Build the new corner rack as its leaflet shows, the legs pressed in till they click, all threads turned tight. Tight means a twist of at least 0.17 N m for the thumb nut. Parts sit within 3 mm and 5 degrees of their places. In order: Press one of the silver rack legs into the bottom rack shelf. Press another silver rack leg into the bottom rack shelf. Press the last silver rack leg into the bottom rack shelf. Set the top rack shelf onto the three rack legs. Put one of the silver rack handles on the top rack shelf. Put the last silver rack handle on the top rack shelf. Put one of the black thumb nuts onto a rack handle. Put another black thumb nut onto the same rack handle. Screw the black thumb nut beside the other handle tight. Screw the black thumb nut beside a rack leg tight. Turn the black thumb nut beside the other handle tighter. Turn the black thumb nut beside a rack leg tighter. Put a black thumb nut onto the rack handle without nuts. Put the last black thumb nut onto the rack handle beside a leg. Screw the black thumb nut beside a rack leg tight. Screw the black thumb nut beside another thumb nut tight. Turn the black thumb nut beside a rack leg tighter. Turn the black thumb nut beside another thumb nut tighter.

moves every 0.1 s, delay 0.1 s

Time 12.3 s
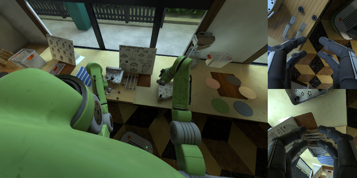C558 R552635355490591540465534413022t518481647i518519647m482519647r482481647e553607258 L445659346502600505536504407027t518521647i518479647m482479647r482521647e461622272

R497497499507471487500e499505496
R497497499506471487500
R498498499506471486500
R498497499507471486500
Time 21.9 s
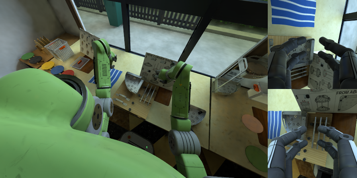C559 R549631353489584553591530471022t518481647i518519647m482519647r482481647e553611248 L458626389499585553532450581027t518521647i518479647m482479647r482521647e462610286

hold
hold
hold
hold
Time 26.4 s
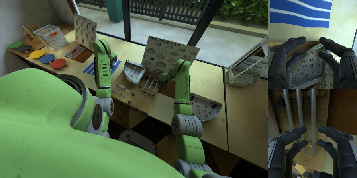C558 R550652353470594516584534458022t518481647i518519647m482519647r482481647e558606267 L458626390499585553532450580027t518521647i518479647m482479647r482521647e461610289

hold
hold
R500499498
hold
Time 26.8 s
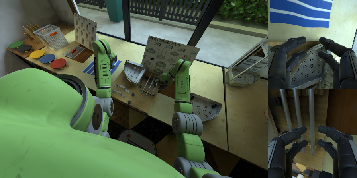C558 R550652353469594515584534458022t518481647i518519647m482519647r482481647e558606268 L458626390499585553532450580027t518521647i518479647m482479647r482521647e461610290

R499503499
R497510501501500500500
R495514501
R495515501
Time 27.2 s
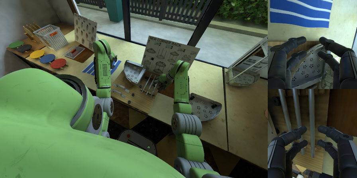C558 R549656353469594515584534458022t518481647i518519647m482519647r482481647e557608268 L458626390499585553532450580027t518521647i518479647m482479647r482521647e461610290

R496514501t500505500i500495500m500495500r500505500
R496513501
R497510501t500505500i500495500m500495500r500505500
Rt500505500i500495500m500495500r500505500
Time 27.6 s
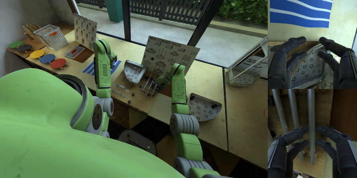C558 R547662354469594515584534458013t518486647i518515647m482515647r482485647e557610268 L458626390499585553532450580027t518521647i518479647m482479647r482521647e461610290

Rt500505500i500495500m500495500r500505500
R500500498t500501500i500495500m500495500r500505500
Rt500505498i500493497m500493497r500507497
R502495498t500516492i500477488m500477488r500523488
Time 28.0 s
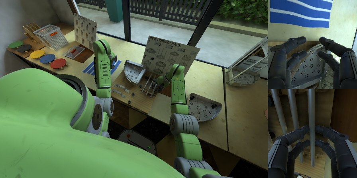C558 R547662354469594516584534458010t518487647i518513647m482513647r482487647e557610268 L458626390499585553532450580027t518521647i518479647m482479647r482521647e461611290

R505484496t500527484i500464476m500464476r500537476
R509474495500501499500t500530481i500460471m500460471r500541471
R512470493501501498500i500460473m500460473
R516471491502502496500m500461473r500540472
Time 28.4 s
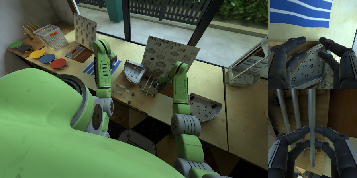C558 R550653352471594517584534457006t518489646i518511646m482511646r482489646e557607266 L458626390499585553532450580027t518521647i518479647m482479647r482521647e461610290

R522477488503505492500t500529483
R526481486504508488500
R528484484504510485500
R529484484505510484500
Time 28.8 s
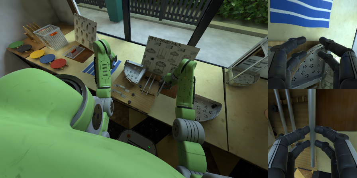C558 R561644347488596525583523450006t518489646i518511646m482511646r482489646e557607259 L458626390499585553532450580027t518521647i518479647m482479647r482521647e461610290

R530485484505510484500e496510484 Le500499501
R530485484505510484500e497513486 Le500498500
R530486484505510484500
R530485485505510484500
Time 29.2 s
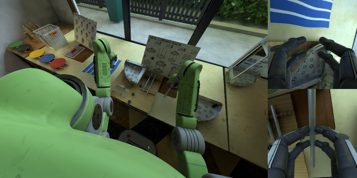C558 R575636341514593533579509439006t518489646i518511646m482511646r482489646e555609251 L458625391499585553532450580027t518521647i518479647m482479647r482521647e461608290

R530486484505510484500
R530486484505510484500
R530488484506510484500
R531489485506510484500
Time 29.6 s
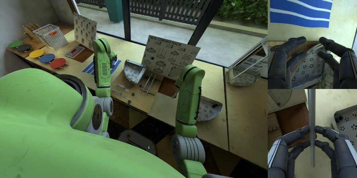C558 R589630335540584536570498429006t518489646i518511646m482511646r482489646e554612244 L458625391499585553532450580027t518521647i518479647m482479647r482521647e461609290

R531490484506510484500
R531490484507509484500
R532491484508508483500
R532493484509508484500
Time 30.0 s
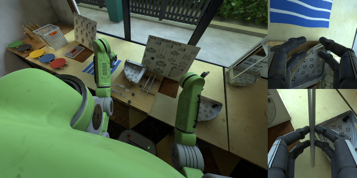C558 R603626328563568537558491419006t518489646i518511646m482511646r482489646e553617237 L458625391499585553532450580027t518521647i518479647m482479647r482521647e461609290

R531494484509508484500
R532495484509508484500
R533496484509508484500
R532496484510507484500
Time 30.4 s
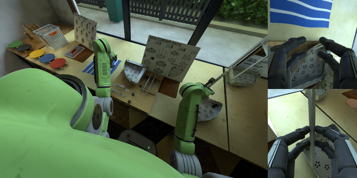C558 R618623322580547537546490412006t518489646i518511646m482511646r482489646e552624230 L458625391499585553532450580027t518521647i518479647m482479647r482521647e461609290

R532496483510507484500
R533496483510507485500
R533497484510507485500
R532497485510507484500
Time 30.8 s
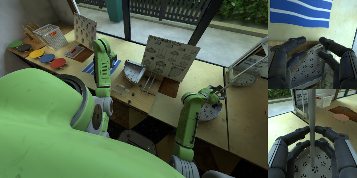C558 R632621315592522533535495407006t518489646i518511646m482511646r482489646e552629224 L458625391499585553532450580027t518521647i518479647m482479647r482521647e461609290

R532497485509507484500
R530501488508505487500
R526508493505504492500
R521514498503502495500
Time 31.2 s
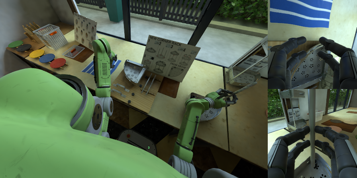C558 R645621311596502527527499404006t518489646i518511646m482511646r482489646e552634225 L458625391499585553532450580027t518521647i518479647m482479647r482521647e461609290

R517516501
R512514501
R506506500
hold
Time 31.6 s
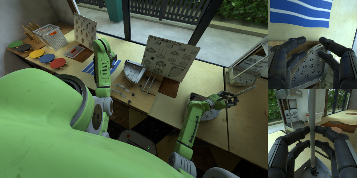C558 R651626311596499527527500404006t518489646i518511646m482511646r482489646e554635227 L458625391499585553532450580027t518521647i518479647m482479647r482521647e461609290

hold
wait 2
R500500500
hold
R499499500
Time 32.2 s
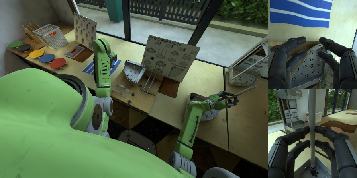C558 R651626311596499527527500404006t518489646i518511646m482511646r482489646e554635227 L458625391499585553532450580027t518521647i518479647m482479647r482521647e461609290

hold
hold
hold
R505504500500501500500
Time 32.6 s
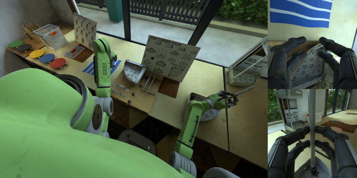C558 R650626312596499527527500404006t518489646i518511646m482511646r482489646e554635227 L458625391499585553532450580027t518521647i518479647m482479647r482521647e461609290

R508508501499501499500
R507510500
R503510499i500460473m500461475
hold
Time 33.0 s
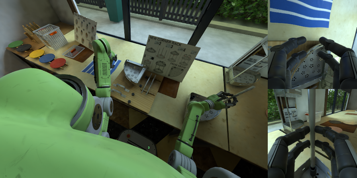C558 R653630312597499526526499403006t518489646i518511646m482511646r482489646e555636229 L458625391499585553532450580027t518521647i518479647m482479647r482521647e461609290

hold
hold
R500500499
hold
R500502499
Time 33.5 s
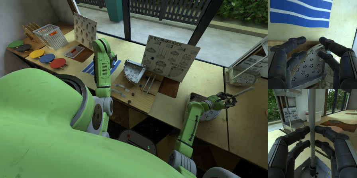C558 R653631312597499526526499403006t518489646i518511646m482511646r482489646e555636229 L458625391499585553532450580027t518521647i518479647m482479647r482521647e461609290

R500505499
R499506499
R499506499
R500507499
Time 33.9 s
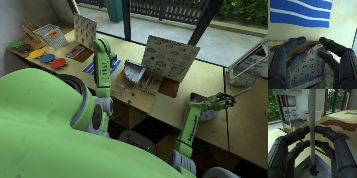C558 R653633312597499526526499403006t518489646i518511646m482511646r482489646e555637228 L458625391499585553532450580027t518521647i518479647m482479647r482521647e461609290

R500509499
R500511499
R500512499
R500512499
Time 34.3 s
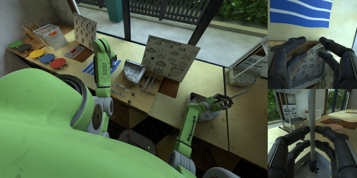C558 R653638312597499526526499403006t518489646i518511646m482511646r482489646e555638228 L458625391499585553532450580027t518521647i518479647m482479647r482521647e461609290

R500510499
R500513499
R500516499
hold
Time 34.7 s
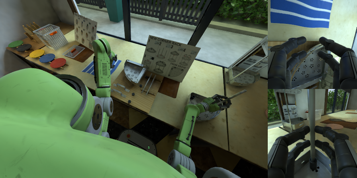C558 R654639313597497526526499403006t519490646i518511646m482511646r482489646e556638230 L458625391499585553532450580027t518521647i518479647m482479647r482521647e462609290

Ri500460472m500460472
R500510498
R500504498
R500499499
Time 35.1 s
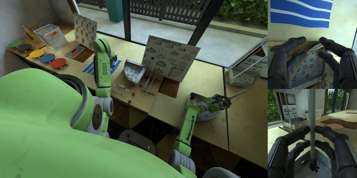C558 R654639312597498526526499403006t519489646i518511646m482511646r482489646e555638229 L458625391499585553532450580027t518521647i518479647m482479647r482521647e462609290

R500495499
R500494499
hold
hold
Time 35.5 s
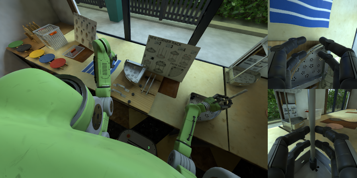C558 R653638312597499526526499403006t518490646i518511646m482511646r482489646e555638228 L458625391499585553532450580027t518521647i518479647m482479647r482521647e461608290

hold
R500502499t500522488i500468481m500468481r500532481
R500505499t500508496i500488495m500488495r500512495
Rt500499500i500500501m500500501r500499500
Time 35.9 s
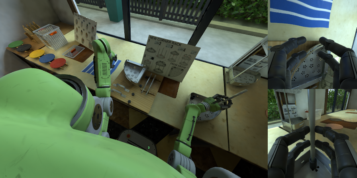C558 R653639312597499526526499403006t518489646i518512646m482511646r482489646e555638228 L458625391499585553532450580027t518521647i518479647m482479647r482521647e461609290

Rt500499500i500501500m500501500
Rt500499500i500501500m500502500r500499500
Rt500499499i500502499m500502499r500499499
Rt500495499i500505499m500506499r500495499
Rt500492500i500508500m500507500r500492500
Rt500494501i500506501r500493501
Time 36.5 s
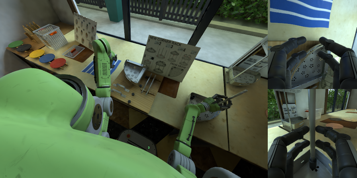C558 R653639312597499526526499403016t519484645i518516646m482516646r482484646e555638228 L458625391499585553532450580027t518521647i518479647m482479647r482521647e461609290

R495498497r500496501
R485496495i500501500
R475494494500500501500
R469493494499499502500
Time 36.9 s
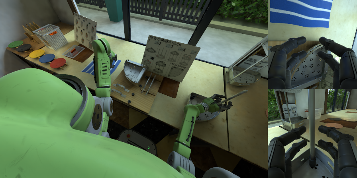C558 R649638311597499526526499403025t519480646i518521647m482521646r482479647e552638225 L458625391499585553532450580027t518521647i518479647m482479647r482521647e461609290

R465491498497498505500
R461489507494496509500
R459487515491494514500e500491499
R457487520489493518500e502490508
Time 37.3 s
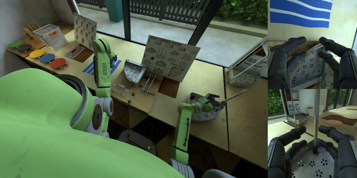C558 R633634312595511530531495405025t519480646i518521647m482521646r482479647e550635220 L458625391499585553532450580027t518521647i518479647m482479647r482521647e461609290

R456486523488492520500 Le500503503
R455487524487491520500
R455488524487490521500
R455491524488490521500
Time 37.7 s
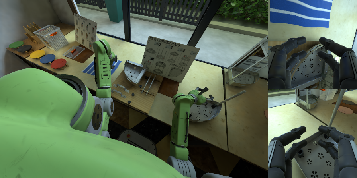C558 R614632322583542536544489411025t519480646i518521647m482521646r482479647e552629229 L458626391499585553532450580027t518521647i518479647m482479647r482521647e461611290

R455494523489490521500t500502499i500498499m500498499r500503499
R456498522489489521500t500506499i500492498m500492498r500509498
R456501521489488521500t500501500i500498500m500498500r500503500
R456505520490488521500t500505499i500492498m500492498r500508498
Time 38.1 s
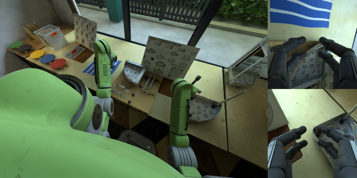C558 R594631332561570537560490420018t519483646i518517645m482517645r482483646e552621241 L458626391499585553532450580027t518521647i518479647m482479647r482521647e461611290

R457509520491488521500t500497501i500503501m500503501r500496501
R457512519492488521500
R457515518492487522500m500505502
R458518518492487522500
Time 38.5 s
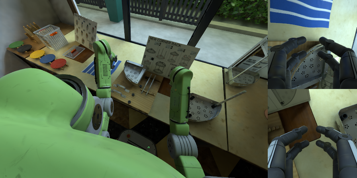C558 R574636341531589534574500433021t519481647i518518646m482518646r482482646e552615252 L458626391499585553532450580027t518521647i518479647m482479647r482521647e461611290

R459520518493487521500
R458520518493487521500
R459519518493487521500
R461518517494488520500
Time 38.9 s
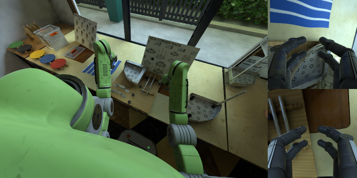C558 R555645348497597525583517447023t519480647i518519646m482519647r482481646e553613262 L458626391499585553532450580027t518521647i518479647m482479647r482521647e461611290

R466516514495490518500
R474512510496492514500
R484507506498495509500
R493502502
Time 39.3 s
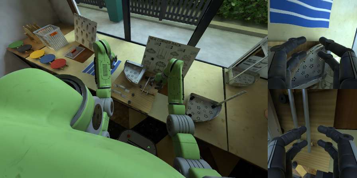C558 R541652354472595515584532456023t519480647i518519646m482519647r482481646e554612270 L458626390499585553532450580027t518521647i518479647m482479647r482521647e461611290

R499500500501499502500
hold
R501499499
R500502500
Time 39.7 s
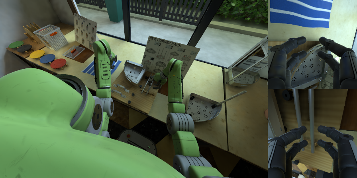C558 R540652354470594515584534458023t519480647i518519646m482519647r482481646e554612270 L458626390499585553532450580027t518521647i518479647m482479647r482521647e461611290

R497509501
R495514502
R495514502
R496514501501500500500t500505500i500496500m500495500r500505500
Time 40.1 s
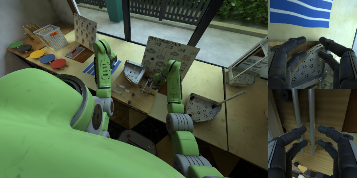C558 R539657355470594515584534458023t519480647i518519646m482519647r482481646e553614270 L458626390499585553532450580027t518521647i518479647m482479647r482521647e461611290

R496513500
R497510500t500505500i500496500m500494500r500505500
Rt500505500i500496500m500494500r500505500
Rt500505500i500496500m500494500r500505500
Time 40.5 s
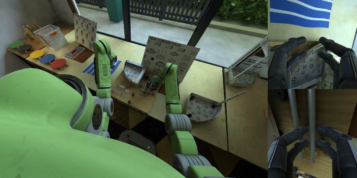C558 R537662356470594516584534458014t519486647i518515646m482514647r482485647e553616270 L458626390499585553532450580027t518521647i518479647m482479647r482521647e461611290

Rt500505500i500496500m500497500r500505500
Rt500501500i500499500m500497499r500501500
Rt500511495i500485494m500482492r500516493
Rt500522488i500469483m500467481r500531482
R501500498t500531480i500459472m500457469r500542470
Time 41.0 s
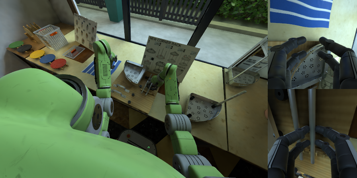C558 R537662356470594516584534458007t519489647i518512646m482512647r482489647e553616270 L458626390499585553532450580027t518521647i518479647m482479647r482521647e461611290

Rr500540471
Rt500529482i500461473r500539472
R501500499r500539473
hold
R501498499
R504489497
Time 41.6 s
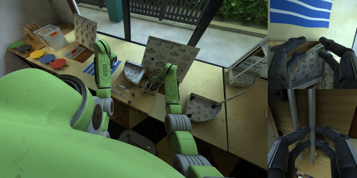C558 R537662356470594516584534458005t519490646i518511646m482511647r482490646e553616270 L458626390499585553532450580027t518521647i518479647m482479647r482521647e461611290

R508479495
R510472493500501499500
R511470491500502498500
R512474488501504494500
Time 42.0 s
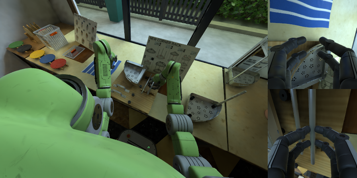C558 R540653354471594517584534457005t519490646i518512646m482511647r482490646e554613269 L458626390499585553532450580027t518521647i518479647m482479647r482521647e461611290

R512480485501507489500
R512484482502509486500
R513485480502510485500
R513487480502511485500
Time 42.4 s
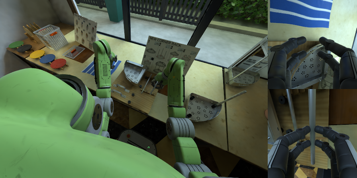C558 R546645348488597522583522449005t519490646i518512646m482511647r482490646e551613261 L458626390499585553532450580027t518521647i518479647m482479647r482521647e461611290

R513487480502511484500
R513487481502511484500
R513487481502511484500
R513487481502511484500
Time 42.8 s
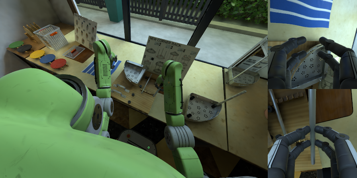C558 R553639340514596525576506436005t519490646i518512646m482511647r482490646e548612254 L458626391499585553532450580027t518521647i518479647m482479647r482521647e461611290

R513488480501511484500
R514488480502511484500
R514489481503511484500e495503489
R514489480503511484500e495505490
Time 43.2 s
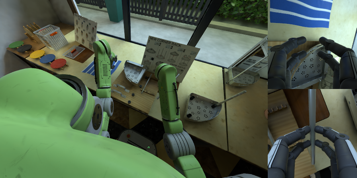C558 R560634332539589524565492424005t519490646i518512646m482511647r482490646e546612247 L458626391499585553532450580027t518521647i518479647m482479647r482521647e461611290

R514490480503511484500e496507489
R514491480504510484500e497508487 Le500496498
R514493480505509484500
R515493479506509483500
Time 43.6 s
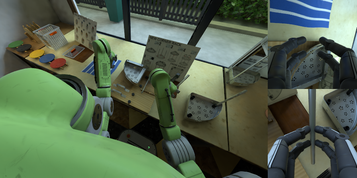C558 R566629324562576522550484415005t519490646i518512646m482511647r482490646e545615241 L458626391499585553532450580027t518521647i518479647m482479647r482521647e461609290

R515495479506509483500
R515496479507508484500
R516497479507508484500
R516497479508507483500
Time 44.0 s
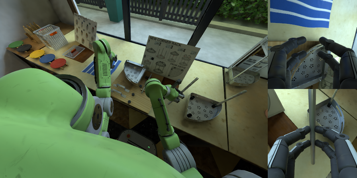C558 R573626315580556520535483408005t519490646i518512646m482511647r482490646e546619233 L458626391499585553532450580027t518521647i518479647m482479647r482521647e461610290

R516497479508507483500
R516498478508507484500
R517498478508507484500
R517498479508507484500
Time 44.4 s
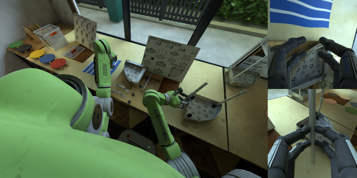C558 R580625306593533517522488403005t519490646i518512646m482511647r482490646e549623225 L458626391499585553532450580027t518521647i518479647m482479647r482521647e461610290

R516499479508507484500
R516499480508507484500
R517499481507507485500
R517505486505505489500
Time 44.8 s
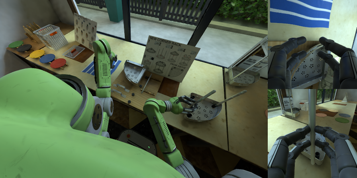C558 R588623297599509510510496401005t519490646i518512646m482511647r482490646e551626218 L458626391499585553532450580027t518521647i518479647m482479647r482521647e461610290

R517512491503503493500
R517516496502501497500
R515516499
R509510499
